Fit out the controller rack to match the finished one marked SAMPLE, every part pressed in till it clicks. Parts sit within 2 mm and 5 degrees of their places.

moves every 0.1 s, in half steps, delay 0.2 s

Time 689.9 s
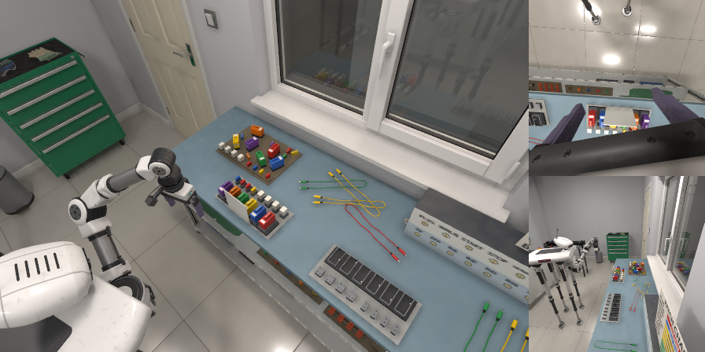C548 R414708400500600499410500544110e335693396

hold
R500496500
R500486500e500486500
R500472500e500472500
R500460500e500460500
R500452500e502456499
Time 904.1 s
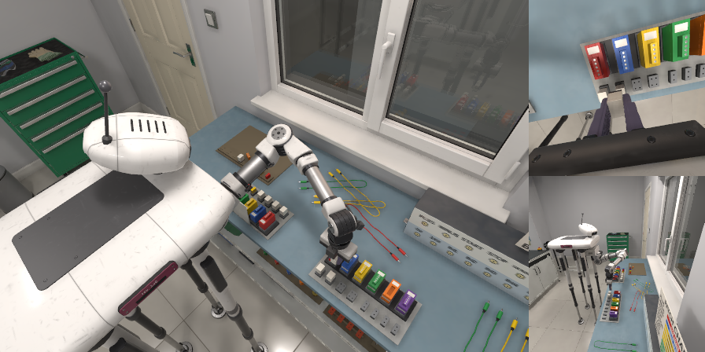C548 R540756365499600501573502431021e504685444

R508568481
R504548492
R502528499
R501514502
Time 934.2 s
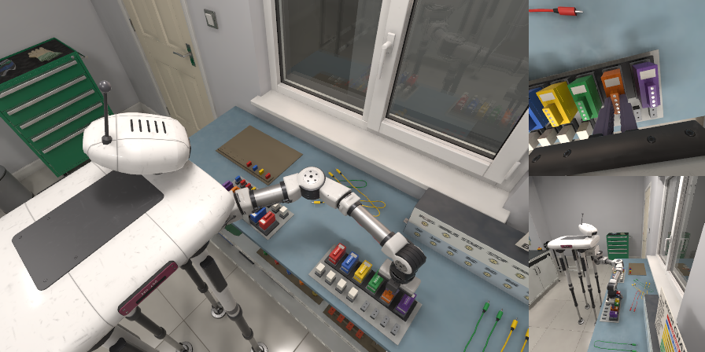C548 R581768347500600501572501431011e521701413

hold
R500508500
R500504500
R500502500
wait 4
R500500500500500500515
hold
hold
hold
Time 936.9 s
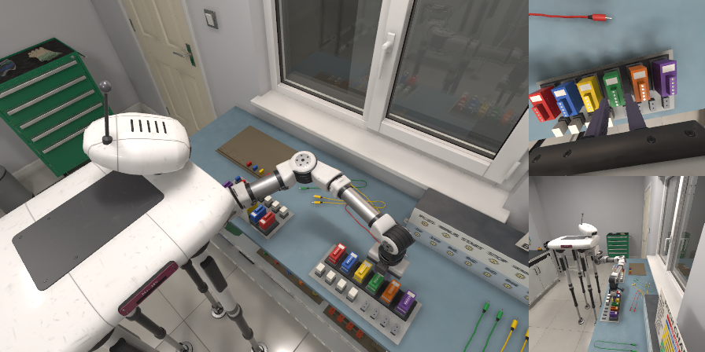C548 R571758362500600501572501431026e512694435

R421500611
R421500611
R419502613
R421502611
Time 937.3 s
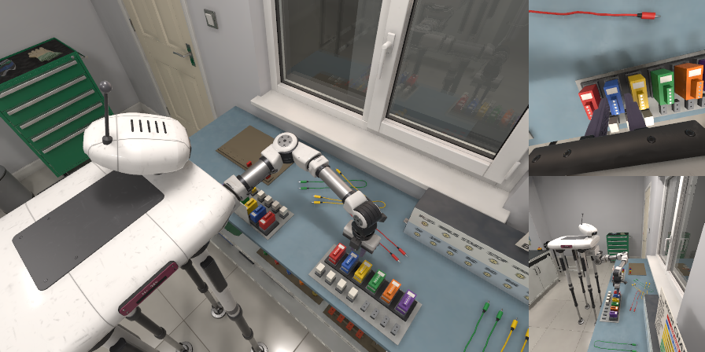C548 R554758384500600501572500431026e495691457

R421500611e387504580
R421500611
R421500611
R421500611
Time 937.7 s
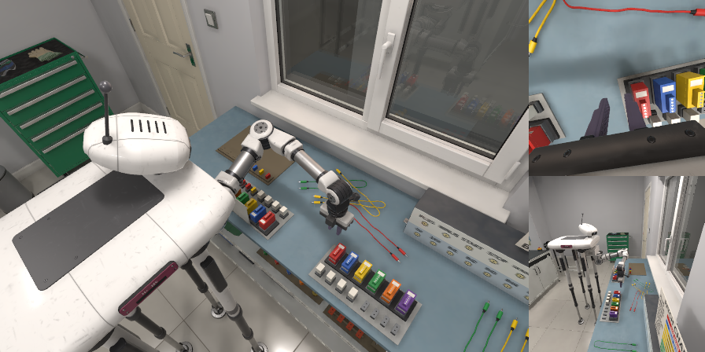C548 R538758407500600501572500431026e472691473

R422500613
R422502613
R422502610
R422500610e366514506
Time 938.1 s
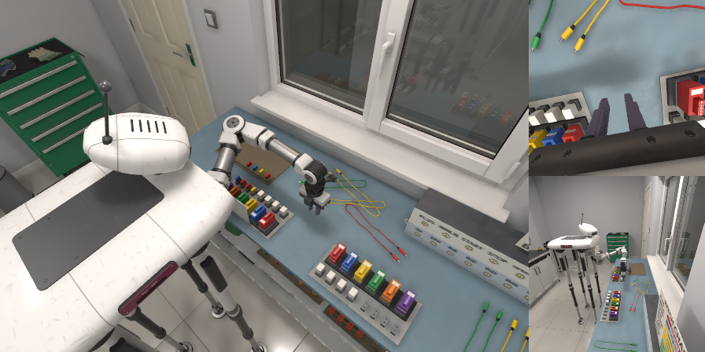C548 R521758430500600500572500431026e443692482

R423498612e371518497
R421500611e375512486
R421500611e384510478
R422500610
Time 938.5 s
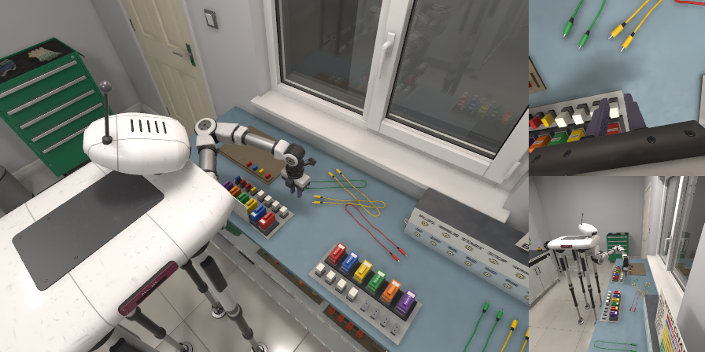C548 R505758453500600500572500431026e416695481

R423500612
R423500612
R422504610
R427516604
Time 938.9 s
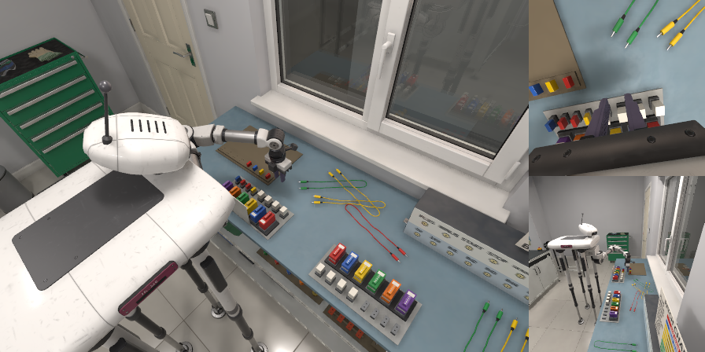C548 R488758476500600500572500431026e396697475

R434532596
R447550577502500499500
R460562556
R478558533
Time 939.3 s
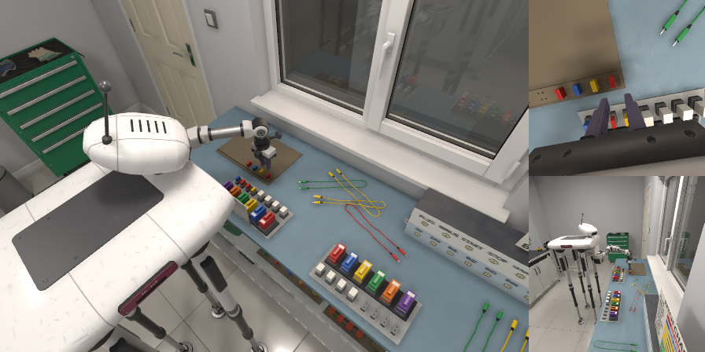C548 R473762496500600499572500431026e386701470

R488544517
R495526507
R498512501
hold
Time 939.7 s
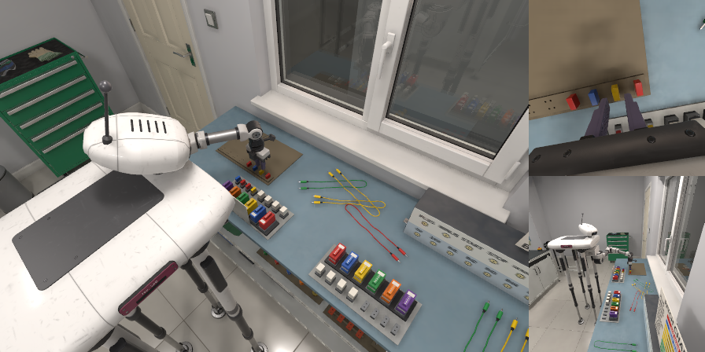C548 R469773502500600500572500431026e384706470

hold
hold
R500504500
R500508500
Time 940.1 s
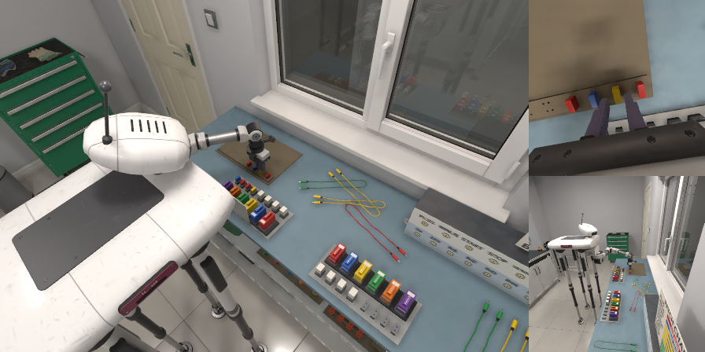C548 R469774503500600500572500431026e384706470

R500514500
R500518500e501518502
R500524500
R500526500
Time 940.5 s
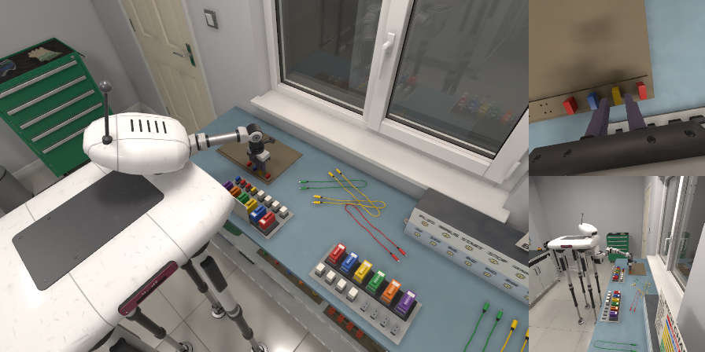C548 R469776502500600500572500431026e385708470

R500524500
R500516500
R500510500
hold
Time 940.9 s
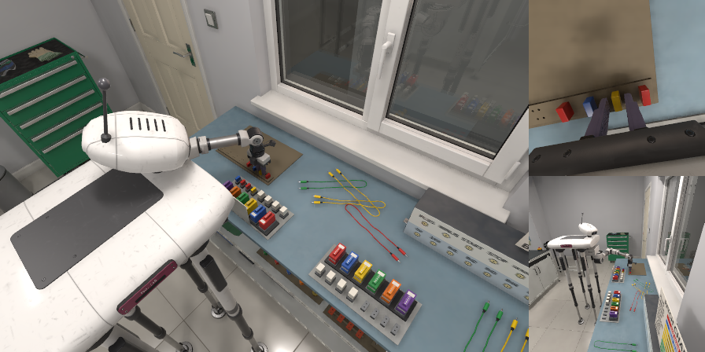C548 R469781502500600500572500431026e385711470

R500502500
hold
hold
R500500500501500502474
hold
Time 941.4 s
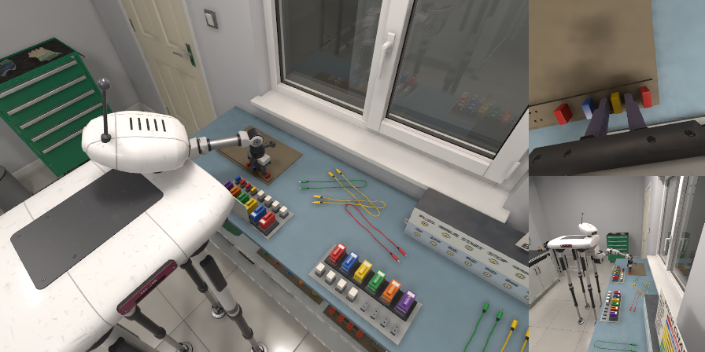C548 R469782502500600500572500431026e385711470

hold
hold
hold
hold
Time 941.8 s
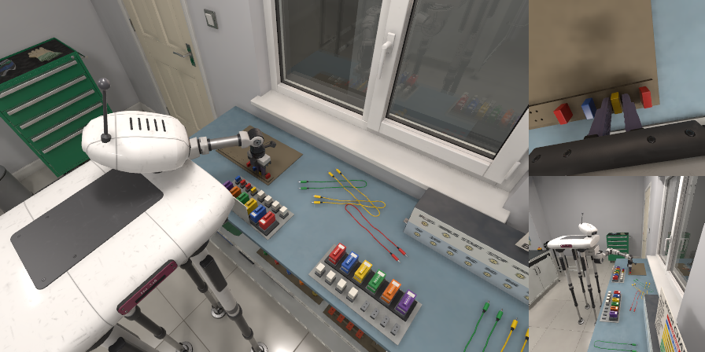C548 R469782502500600501572501431011e385711470

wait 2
R500494500
R500484500
R502462496
R505442491
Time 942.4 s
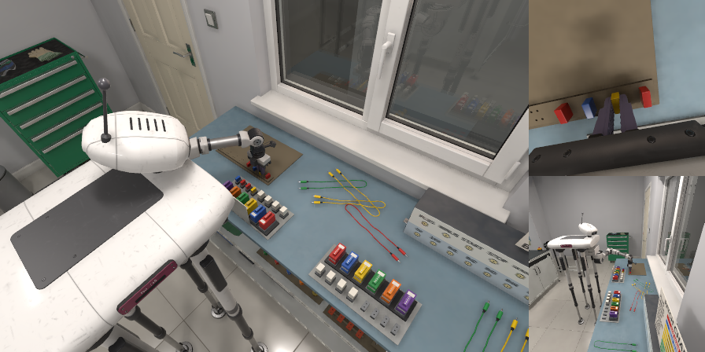C548 R469780502500600501572501431011e385710470

R514424473
R526414453
R541412427
R552422406
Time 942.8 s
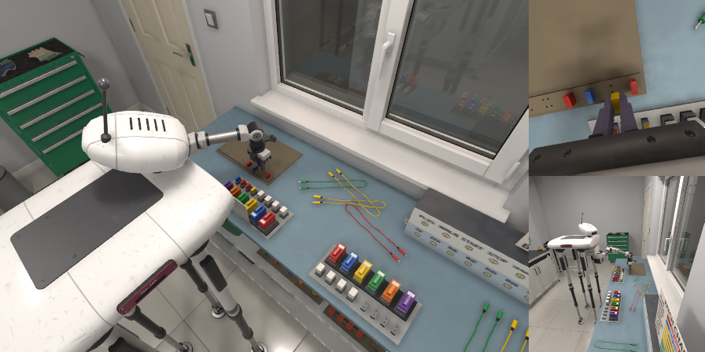C548 R472766497500600501572501431011e385703470

R561444388
R565464380
R566482376497500500500e568484530
R568494375
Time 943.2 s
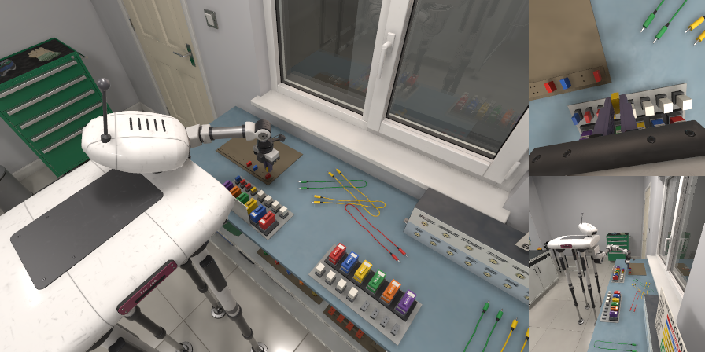C548 R484753476499600502572501431011e393694473

R569500376
R569502376
R566502376
R566500376
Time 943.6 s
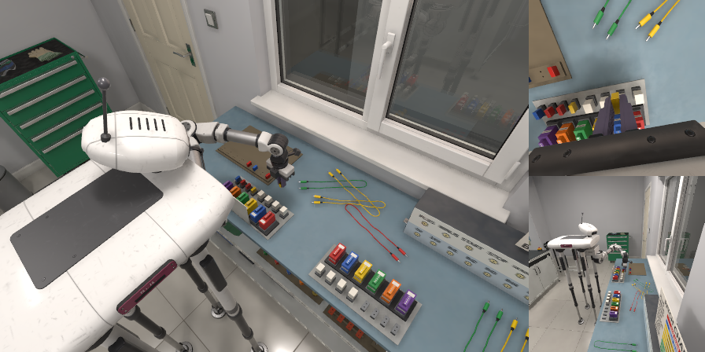C548 R498752451499600501572501431011e413690480

R568500377
R569500376e649488492
R569502376
R568500377
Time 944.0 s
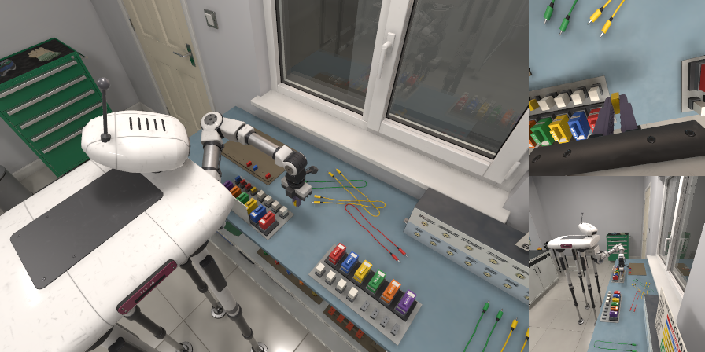C548 R512752425499600501572501431011e442686481

R568500377
R568500377
R569500376
R569500379
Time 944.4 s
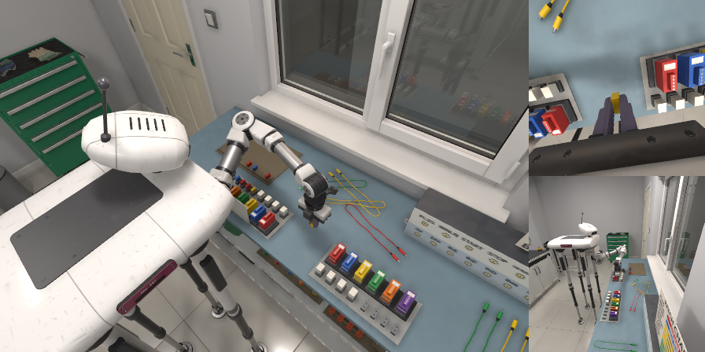C548 R527752400499600501572501431011e473683471

R568498377497500500500e614508409
R568500377e605514404
R569506376e596514396
R569514379e586518391
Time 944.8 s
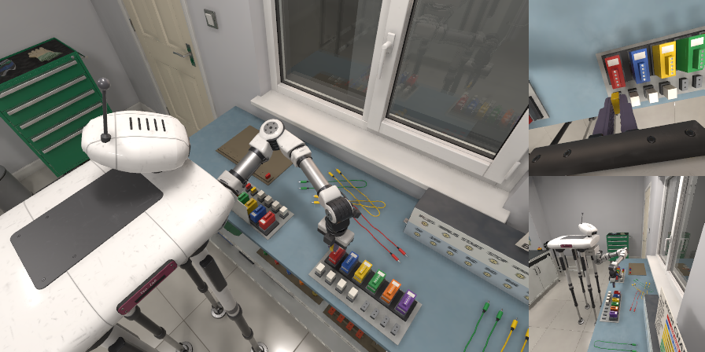C548 R541752374499600501573501431011e497683452

R566536384
R562560395
R551578414
R539584437
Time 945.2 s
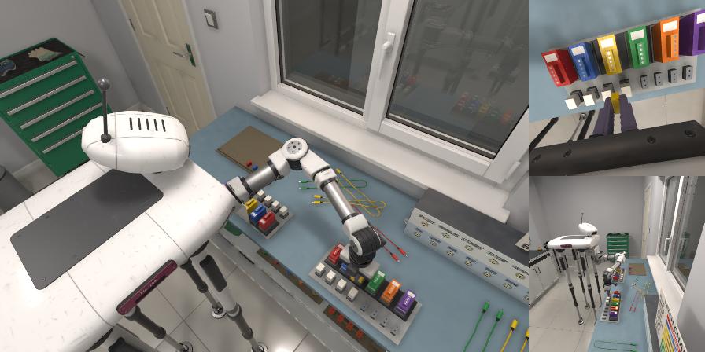C548 R554759350499600501572502431011e514689429

R524570463
R514552483
R508528494
R503514500
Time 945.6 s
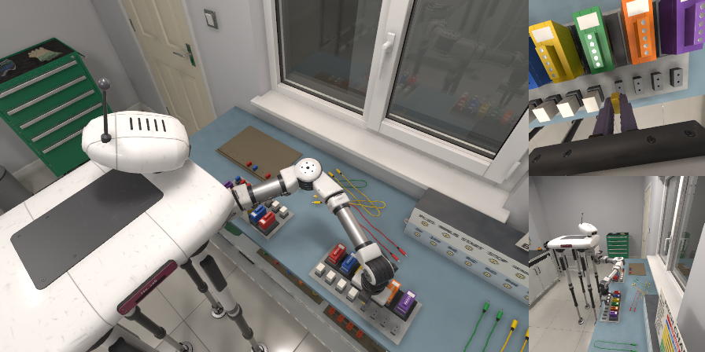C548 R560774341499600501572501431011e519697419

hold
hold
hold
R502504499
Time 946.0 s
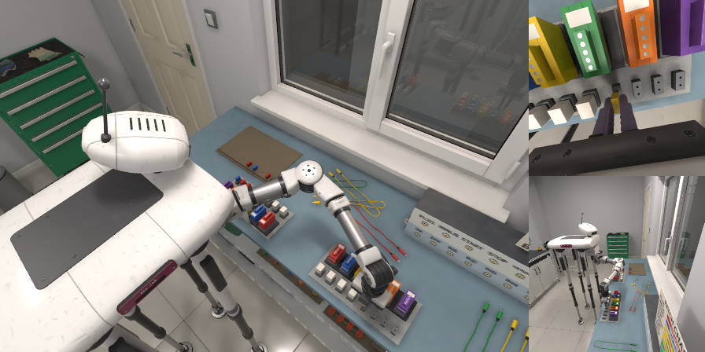C548 R560775341500600501572501431011e520698419

R502506499
R502510499
R500510500
R500514500
R500514500
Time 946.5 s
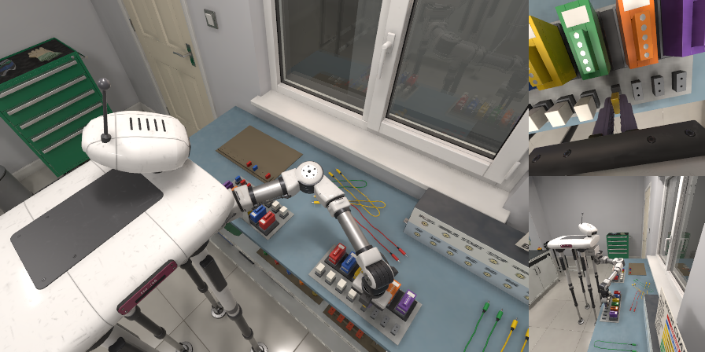C548 R560777340500600501572501431011e520699418

R498518501
R498520501
R498520501501500502500
R498520501
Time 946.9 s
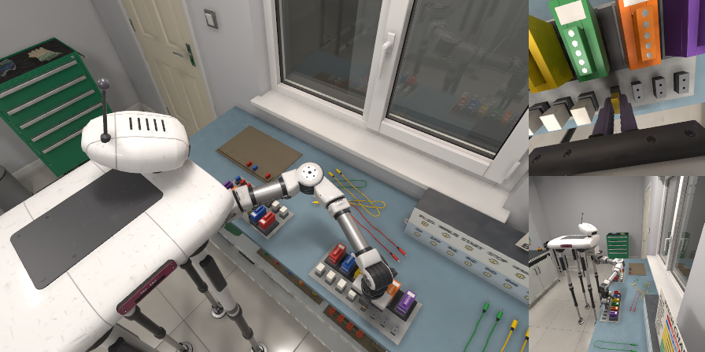C548 R561779340500600500573500431011e520700418

hold
hold
R500508503
R498502501
R498500501
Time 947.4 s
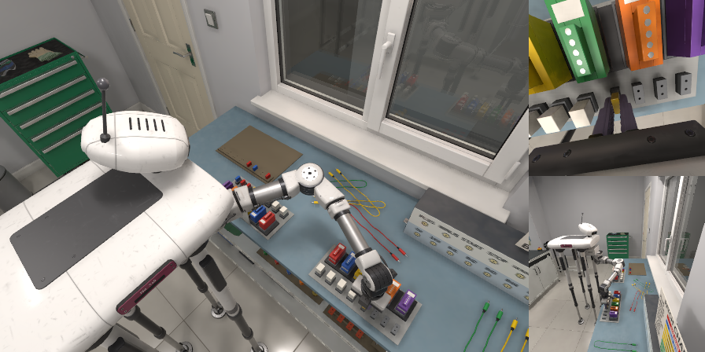C548 R561780340500600501573501431011e520701418

R498498501
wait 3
R498498501501500502515
hold
hold
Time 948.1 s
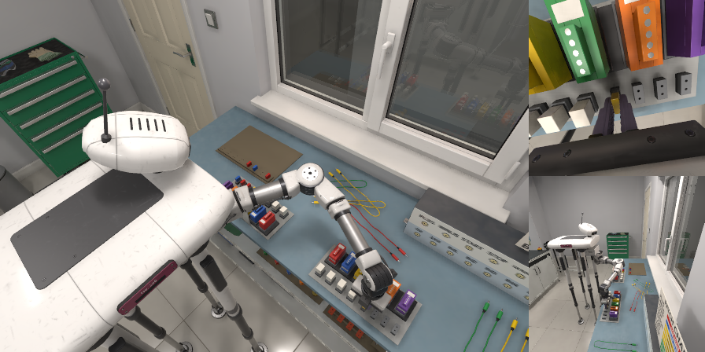C548 R561780340500600501573501431011e520701418

hold
hold
hold
hold
hold
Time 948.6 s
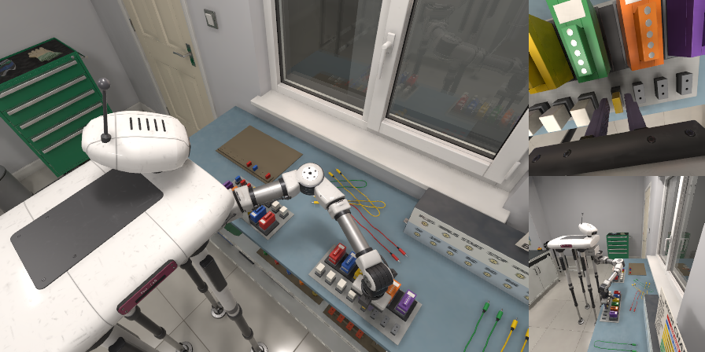C548 R560779340499600501573502431026e520700418

R500494500
R500484500
R501462502
R500442503
R493424511
R485420525
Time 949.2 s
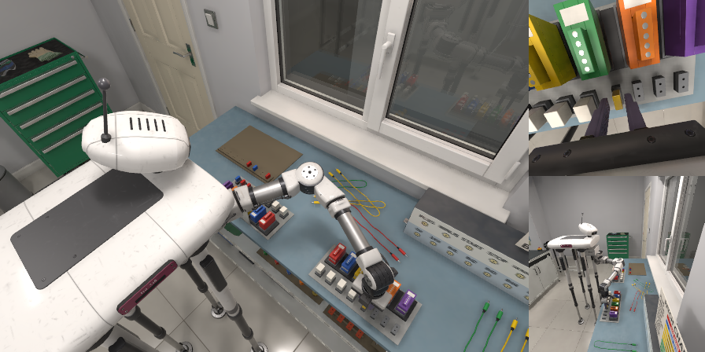C548 R560774341499600501573502431026e519697418

R474430550
R461448573
R449470596
R439486609
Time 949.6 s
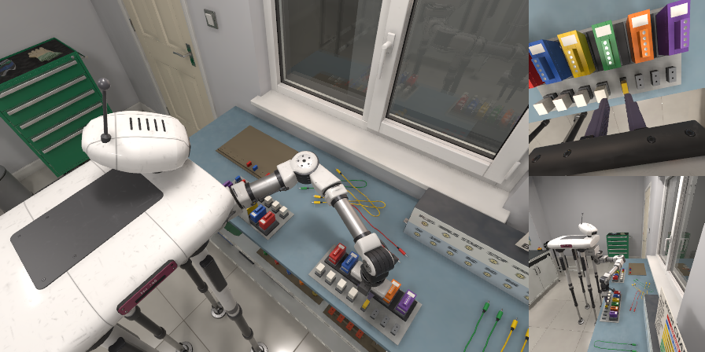C548 R556759348499600501573501431026e514688429

R434496618e425490613
R432500623e415496611
R432500625
R431500624500500500500
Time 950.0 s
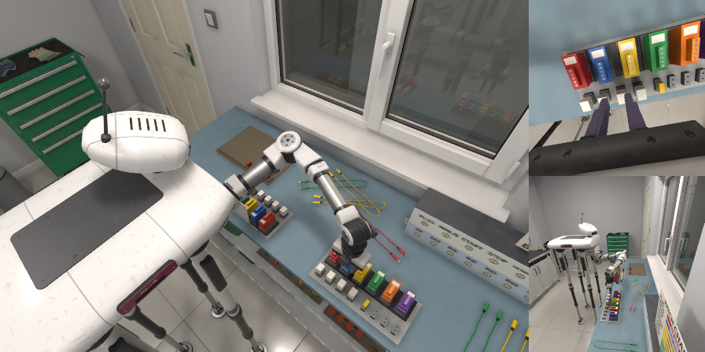C548 R544756370500600501573501431026e499685451

R429502622
R429502622
R431502624
R431500624e357512562
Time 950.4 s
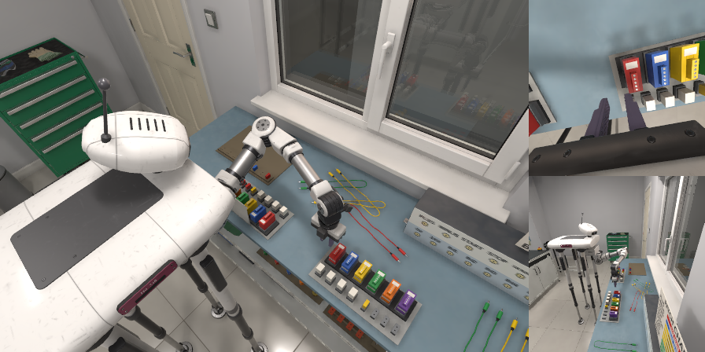C548 R529756395500600501573500431026e474684470

R429500622
R428500621
R428502621
R428500621
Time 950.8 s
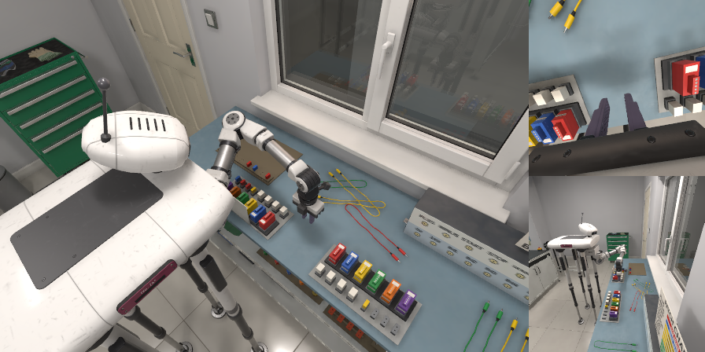C548 R515756420500600500573500431026e443686480

R428500621
R428500621
R428500621
R428500621e387520469
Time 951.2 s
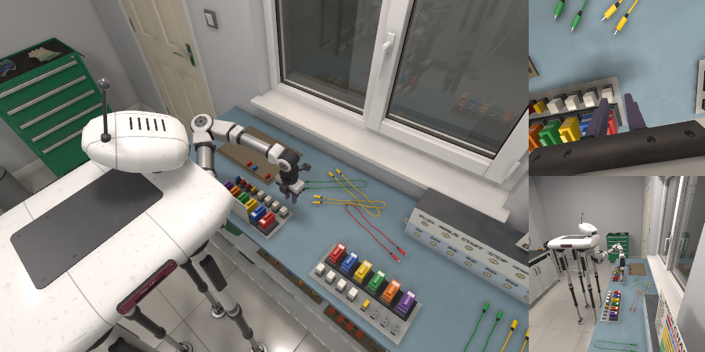C548 R499756445500600500573500431026e413689479

R427500619e400522466
R427498619503500500500e414520464
R427498619
R425500620
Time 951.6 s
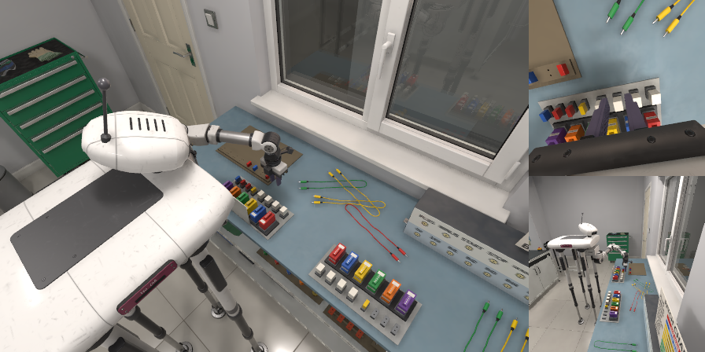C548 R484756470500600499573500431026e391693472

R425500620
R427504619
R429518612
R433538604
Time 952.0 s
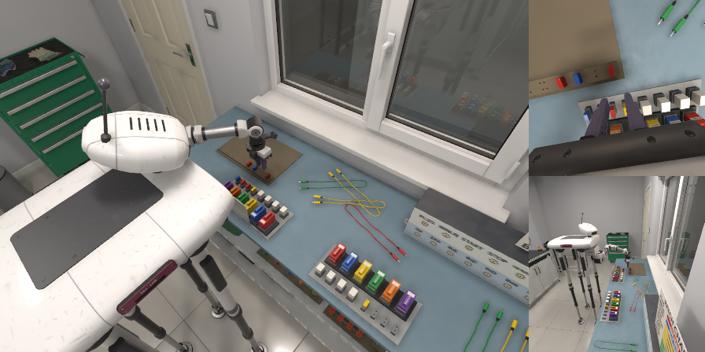C548 R468756494500600500573500431026e381696466

R446558586
R461570563
R479564538
R491548520
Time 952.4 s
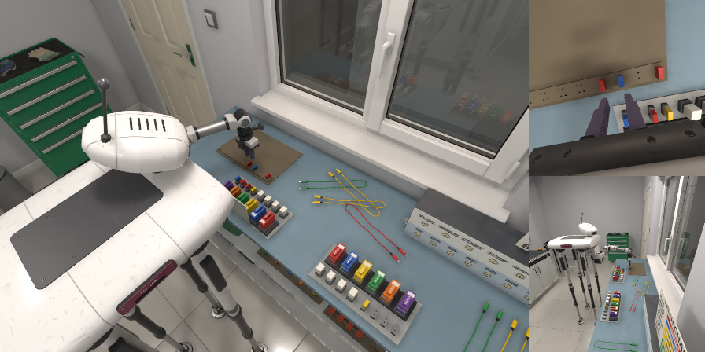C548 R455765514500600499573500431026e379702465

R498528510
R500514503
hold
R500502500
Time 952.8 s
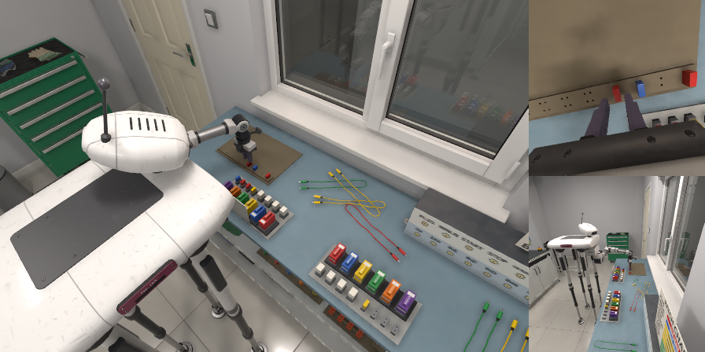C548 R452773518500600500573500431026e379706466

hold
R500500500
hold
R502502499
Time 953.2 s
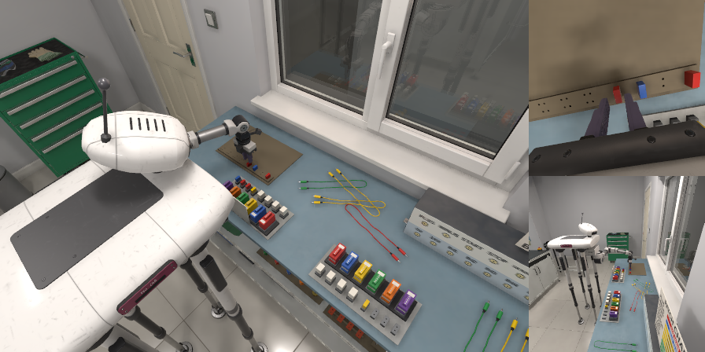C548 R452774518500600500573500431026e379706466

R500508497
R500516497
R499520498
R500524500
R500526500
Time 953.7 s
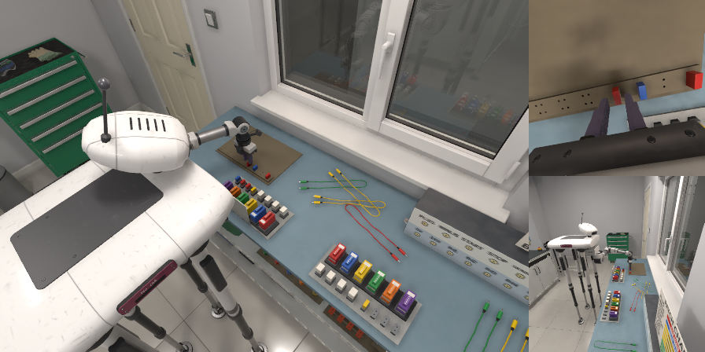C548 R452776517500600500573500431026e379707466

R500522500
R500516500
R500510500
R500506500
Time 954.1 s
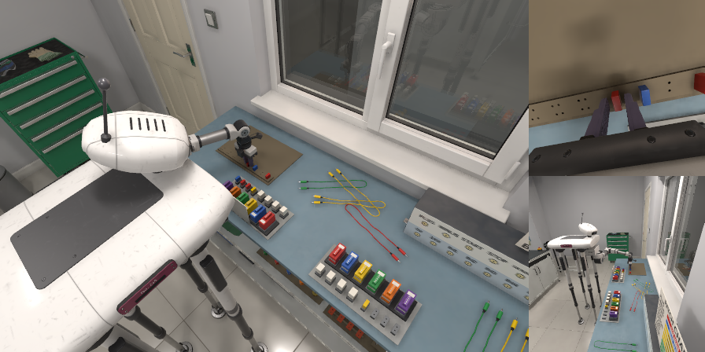C548 R452781517500600500573500431026e379709466

hold
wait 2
R500500500500500500474
hold
hold
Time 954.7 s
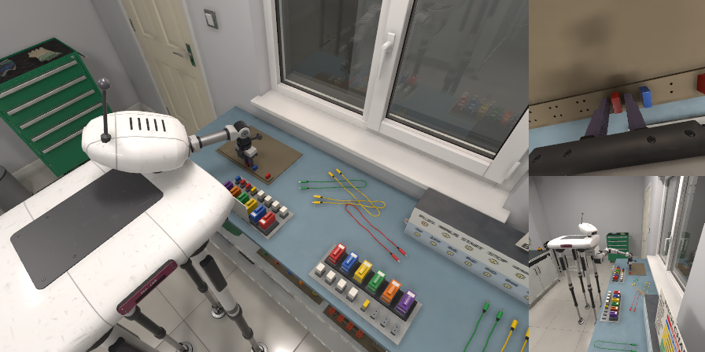C548 R452782517500600500573500431026e379709466

hold
hold
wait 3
R500494500
R500484500
